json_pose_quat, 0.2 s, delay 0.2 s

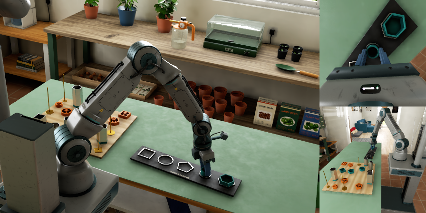R 415 -388 42, 13 -15 -98, -76 -66 0, 37. Base. Camera -868 -679 1047, 81 32 -49, 40 -91 6
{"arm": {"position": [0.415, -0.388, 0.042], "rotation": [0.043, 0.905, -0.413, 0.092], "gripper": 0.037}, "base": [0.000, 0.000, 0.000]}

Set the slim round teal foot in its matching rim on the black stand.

{"arm": {"position": [0.415, -0.388, 0.035], "rotation": [0.043, 0.905, -0.413, 0.093], "gripper": 0.000}, "base": [0.000, 0.000, -0.001]}
